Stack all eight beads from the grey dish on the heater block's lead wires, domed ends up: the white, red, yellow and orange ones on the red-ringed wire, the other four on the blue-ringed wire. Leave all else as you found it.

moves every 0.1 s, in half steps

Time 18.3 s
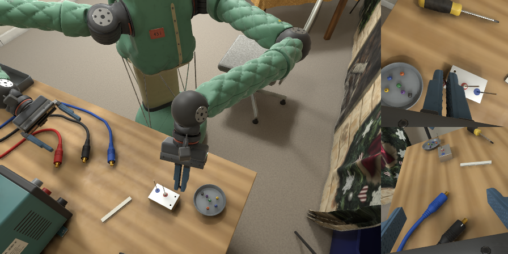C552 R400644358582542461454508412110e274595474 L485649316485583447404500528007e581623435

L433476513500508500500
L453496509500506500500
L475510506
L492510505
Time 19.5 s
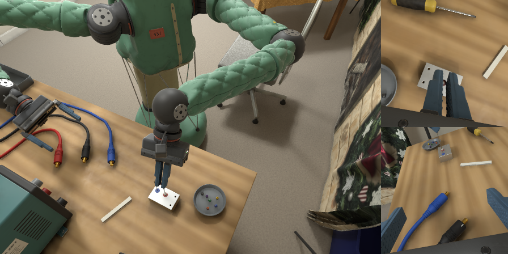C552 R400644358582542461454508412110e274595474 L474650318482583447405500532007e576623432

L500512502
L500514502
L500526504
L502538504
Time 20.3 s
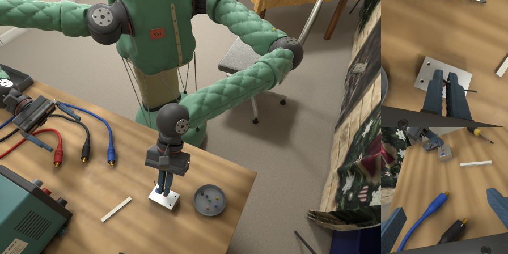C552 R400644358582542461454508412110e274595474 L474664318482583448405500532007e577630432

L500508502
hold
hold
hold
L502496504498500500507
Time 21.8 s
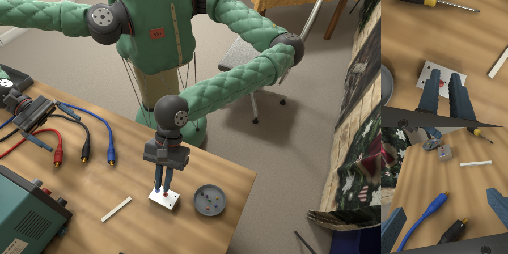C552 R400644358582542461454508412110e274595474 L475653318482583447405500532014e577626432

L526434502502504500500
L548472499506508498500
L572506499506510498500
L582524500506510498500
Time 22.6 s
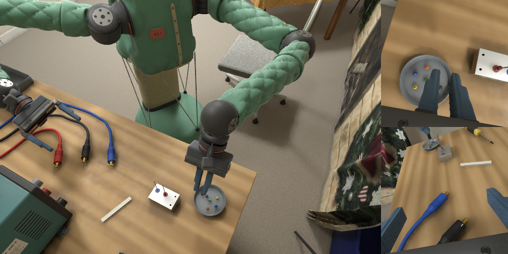C552 R400644358582542461454508412110e274595474 L502658317479588457411500545014e589629440

L566550501506510498500
L554544502504506498500
L532534502502504498500
L518524501
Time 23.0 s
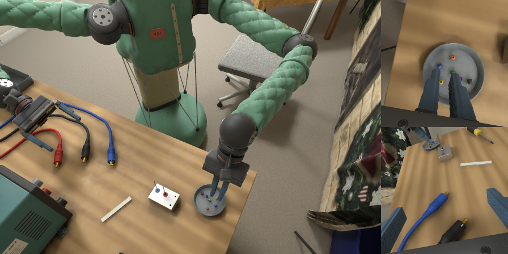C552 R400644358582542461454508412110e274595474 L512668317478589460413500549014e594634443

L506510502
L502500502500500500500
hold
hold
L500508504
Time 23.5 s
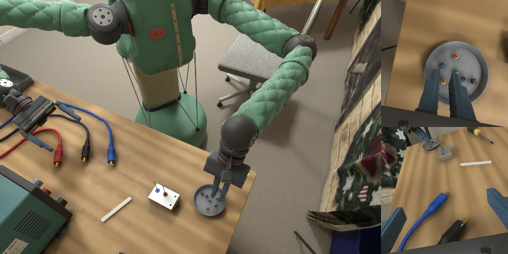C552 R400644358582542461454508412110e274595474 L513669317478589460413500549014e594635444

L500518504e491508491
L500518502
L500508502
L500502502
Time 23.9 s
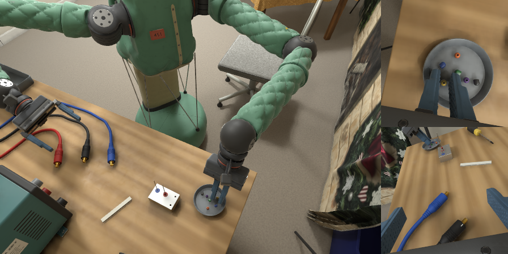C552 R400644358582542461454508412110e274596474 L512672317478589460413500549014e594636444

hold
hold
L500496504500500500497
L500496504500500500497
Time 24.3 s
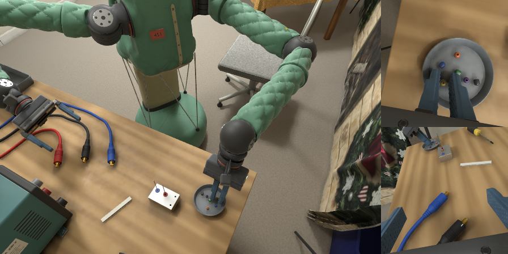C552 R400644358582542461454508412110e274596474 L512673317478589460413500549013e594636444

hold
L502496502500500500497
hold
L500496502500500500497
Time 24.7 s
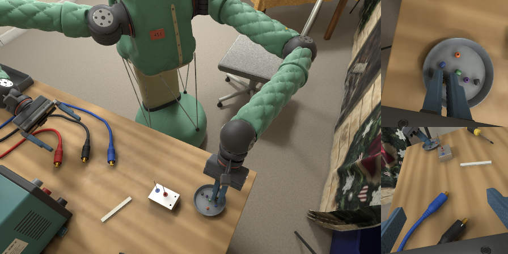C552 R400644358582542461454508412110e274596474 L512673317478589461413500549007e594636444

L500496502
hold
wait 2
L502484502
L498468504
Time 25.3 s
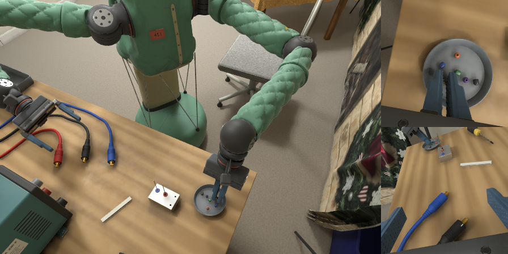C552 R400644358582542461454508412110e274596474 L512671317478589461413500549007e594636444

L482454505500498500500
L462446503500494500500
L442442504500492500500
L433442505500490500500
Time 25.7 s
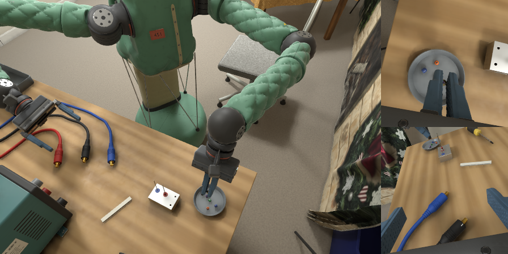C552 R400644358582542461454508412110e274596474 L503660317480589460411500545007e590630441

L425444505500490500500
L423446505498490500500
L421452504498490500500
L421458506500488500500
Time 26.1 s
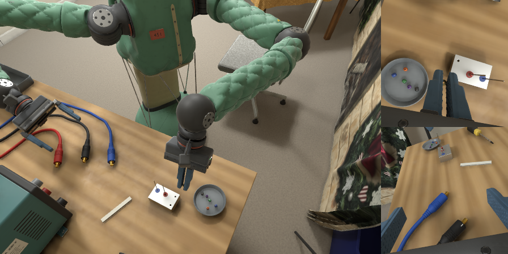C552 R400644358582542461454508412110e274596474 L487650318483589458407500538007e581622435

L427466505500488500500
L439478506500492500500
L458494505500494502500
L478506502
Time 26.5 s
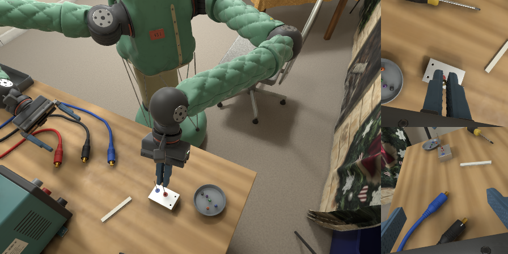C552 R400644358582542461454508412110e274596474 L475648318485589457405500532007e573618431

L490508503
R502496502
hold
hold
L502500502
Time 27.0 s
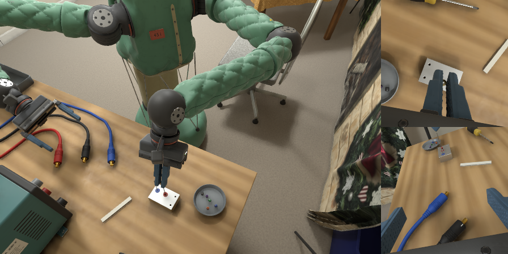C552 R400644358582542461454508412110e274596474 L474649318485589457405499532007e572619430

L502506502
L502510502
L500510502
L500510504
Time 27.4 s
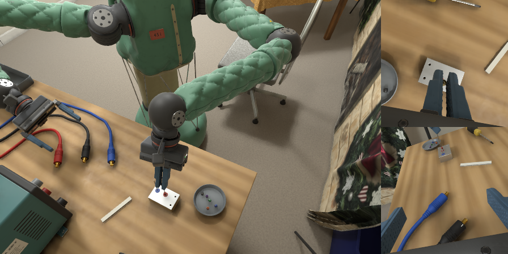C552 R400644358582542461454508412110e274596474 L474651318485589457405499532007e572620430

L500514504
L502522502
L502532502
L502536502
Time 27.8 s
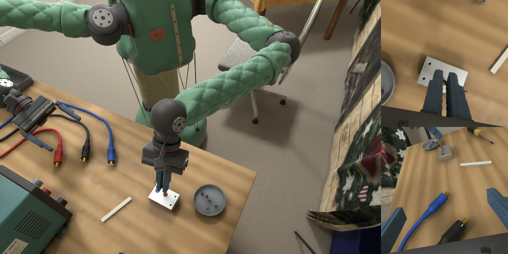C552 R400644358582542461454508412110e274596474 L475657318485589457405499532007e572623430

L500536504
L500528504
L500518504
hold
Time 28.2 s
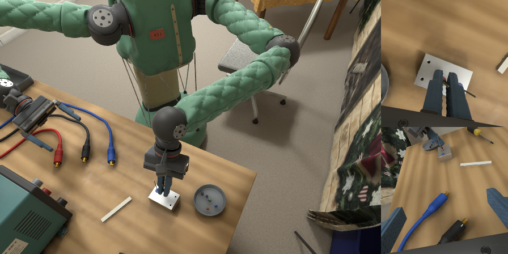C552 R400644358582542461454508412110e274596474 L474663318485589457405499532007e573626430

hold
L500496502
hold
L502496502500500498507
hold
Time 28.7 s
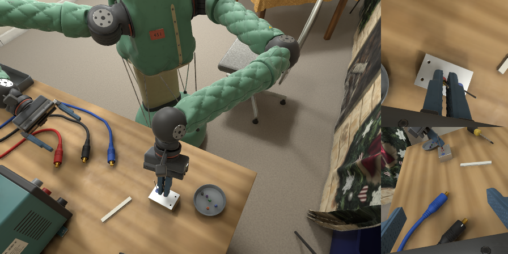C552 R400644358582542461454508412110e274596474 L475663318486589457405500532007e573626430

hold
hold
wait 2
L500474502
L500448502
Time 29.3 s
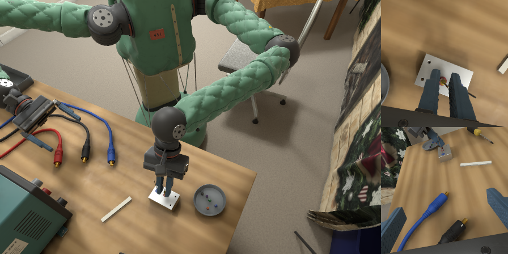C552 R400644358582542461454508412110e274596474 L475662318486589458405500532014e573626430

L500424504
L506420502498498502500
L530438494496496502500
L559468486494492502500
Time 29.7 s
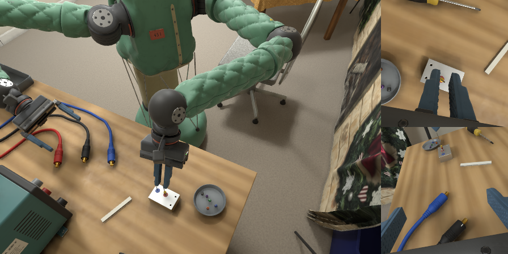C552 R400644358582542461454508412110e274596474 L477648318486589456405500531014e573619431

L584502478492490501500
L596528475490488503500
L594550475490488503500
L586560478490490503500
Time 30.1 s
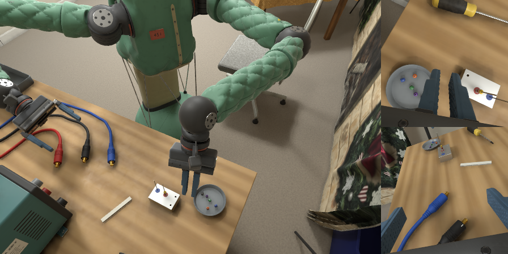C552 R400644358582542461454508412110e274596474 L495653312488585449403500523014e583623436

L563562484492492501500
L545562491494494502500
L524550498
L512536501
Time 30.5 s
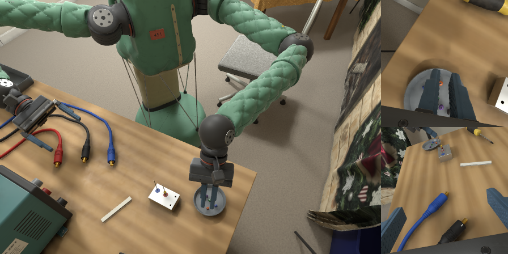C552 R400644358582542461454508412110e274596474 L506666309489583445402500519014e589632439

L502514502
L502502502
hold
hold
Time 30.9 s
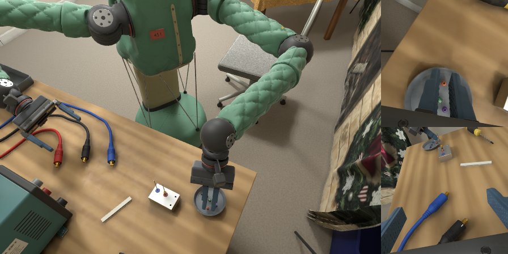C552 R400644358582542461454508412110e274596474 L506668309489583445402500519014e589633440

L498508502
L498518504
L498518504
L500510502
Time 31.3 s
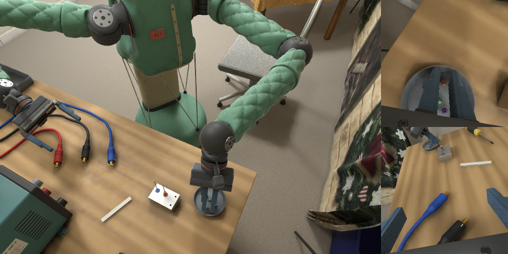C552 R400644358582542461454508412110e274596474 L506672309489583445402500519014e589635440

L500504502
hold
L500496504498500500497
L502496502498500500497
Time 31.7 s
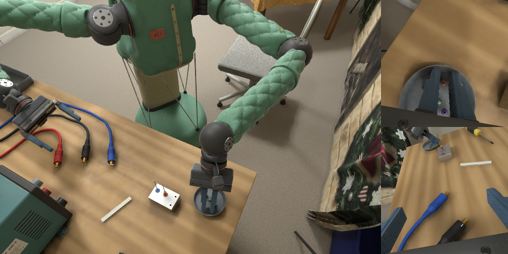C552 R400644358582542461454508412110e274596474 L505672309489583445402500519013e589635440

hold
L502498502500500500497
hold
L500496504500500500497
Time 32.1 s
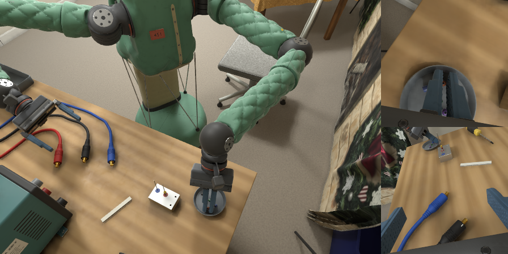C552 R400644358582542461454508412110e274596474 L506672309489583445402500519007e589635440

hold
hold
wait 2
L500484502
L498468502
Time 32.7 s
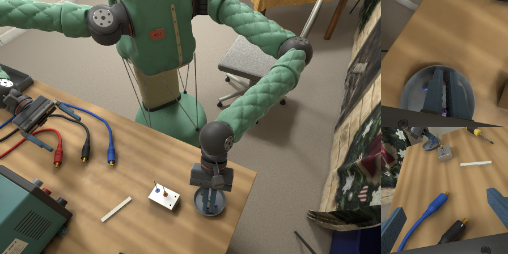C552 R400644358582542461454508412110e274596474 L505671309489583445402500519007e589635440

L483446507500498500500
L467434514e477462484
L445424518500498500500
L432428521500498500500
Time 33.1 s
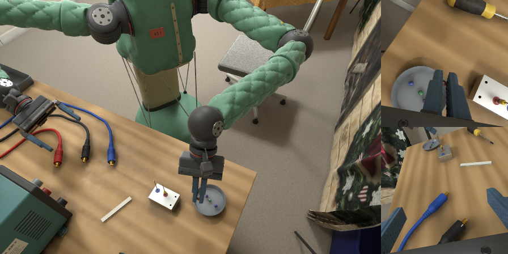C552 R400644358582542461454508412110e274595474 L497658312490583445402500518007e586626438

L422436527500496500500
L418440526
L422454525500498500500
L432470521500498500500
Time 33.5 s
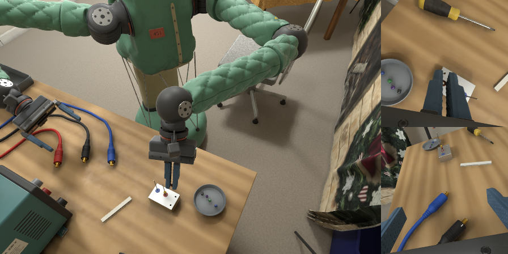C552 R400644358582542461454508412110e274595474 L480647317491583445401500516007e578619433

L455492517
L473506512
L492508505
L498502504
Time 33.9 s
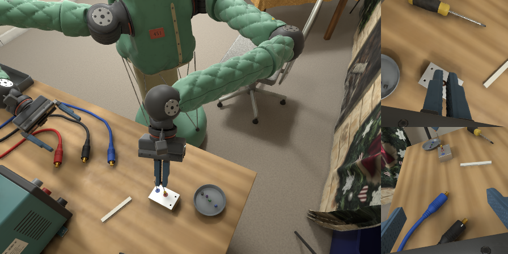C552 R400644358582542461454508412110e274595474 L475648318491583445401500515007e574619431

hold
hold
L500502502500498500500
L500508502
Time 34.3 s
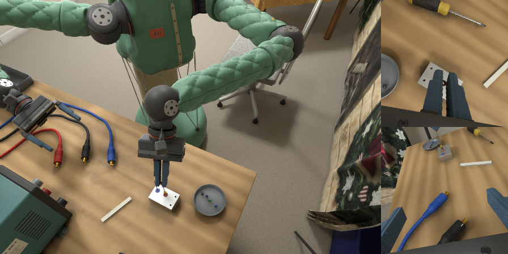C552 R400644358582542461454508412110e274595474 L475649318492583445401500515007e574619431

L500510504
L500510504
L500510502
L500516502
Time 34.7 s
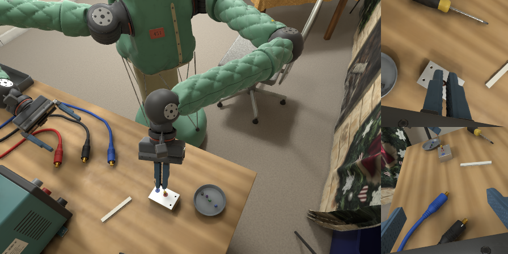C552 R400644358582542461454508412110e274595474 L475652318492583445401500515007e574620431

L502530502
L502542504
L502538502
L500526502
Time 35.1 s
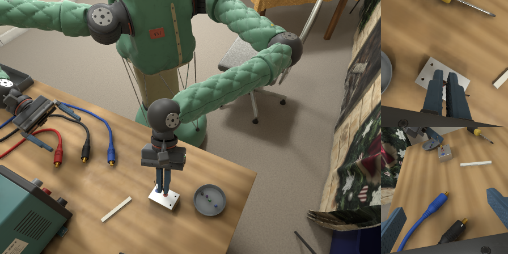C552 R400644358582542461454508412110e274595474 L475660318492583445401500515007e575625431

L500512504
hold
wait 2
L502496502498500500507
hold
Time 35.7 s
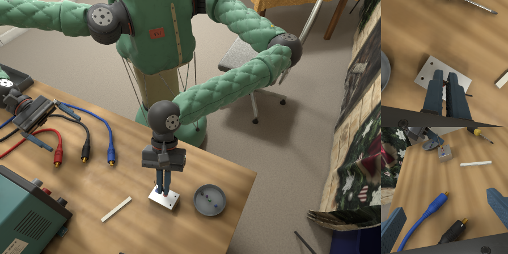C552 R400644358582542461454508412110e274595474 L475661318492583444401500515007e575626431

L502496502500500500500
hold
hold
hold
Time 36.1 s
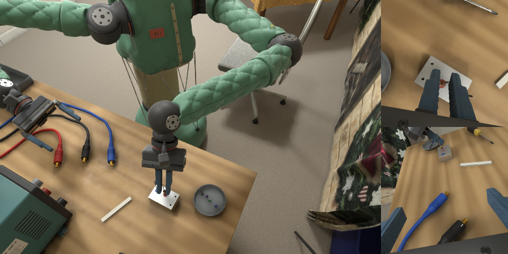C552 R400644358582542461454508412110e274595474 L475661318492583444401500515014e575626431

L500476504
L500452504
L500434502
L504430502
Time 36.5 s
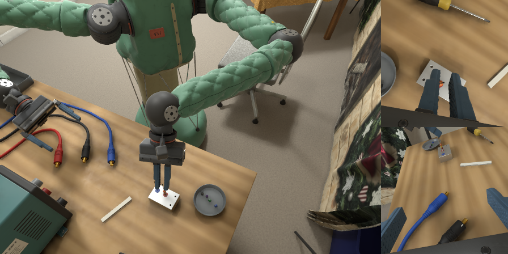C552 R400644358582542461454508412110e274595474 L475652318492583444401500515014e574622431

L518442503500490500500
L534464502500480500500
L546490503500474500500
L554504504500470500500
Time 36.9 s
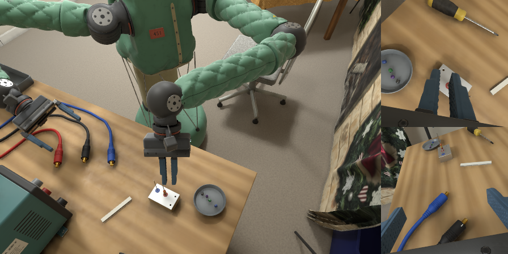C552 R400644358582542461454508412110e274595474 L482646318500583444400500500014e576617432

L560514504500466500500
L560518504500464500500
L556524504500466500500
L556530504500468500500e502508500
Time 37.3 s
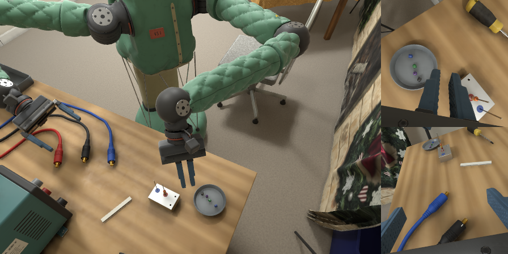C552 R400644358582542461454508412110e274595474 L494651319514583446403500475014e579617434

L560540502500466500500
L556546502500466500500
L546556503500472500500
L536556505500480500500
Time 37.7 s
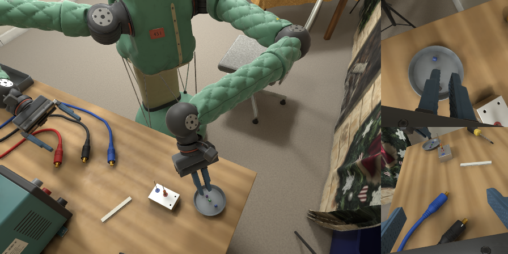C552 R400644358582542461454508412110e274595474 L505662319525583450411499455014e581621435

L522544504500488498500
L510530503
L502512504
hold
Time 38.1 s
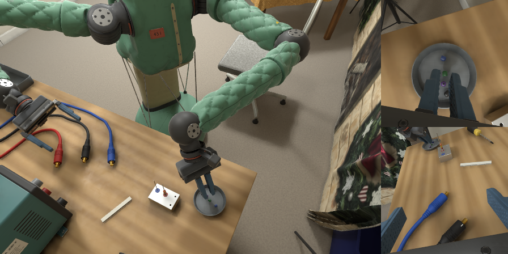C552 R400644358582542461454508412110e274595474 L507668319527583451412501452014e582624435

hold
hold
L498508500
L498518500
L498518502
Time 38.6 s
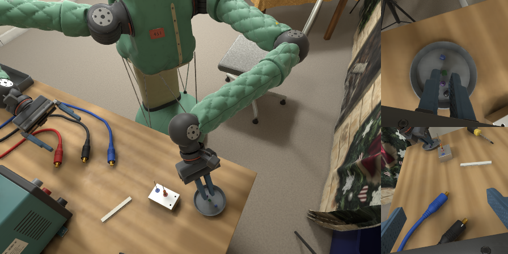C552 R400644358582542461454508412110e274595474 L506670319527583451412501452014e581625435

L500512502
hold
hold
L500496504498500502497
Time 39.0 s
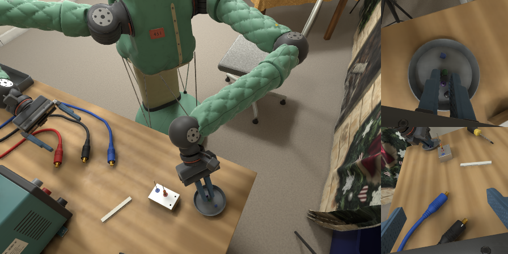C552 R400644358582542461454508412110e274595474 L506672318527583451412501452014e581627435

L500496504500500502497
hold
hold
L500496502498500500497
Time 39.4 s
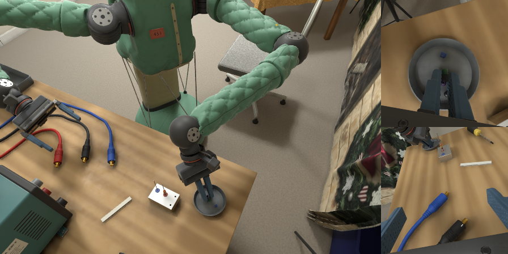C552 R400644358582542461454508412110e274595474 L506672319527583451412500452011e582627435

hold
L502498502500500500497
hold
hold
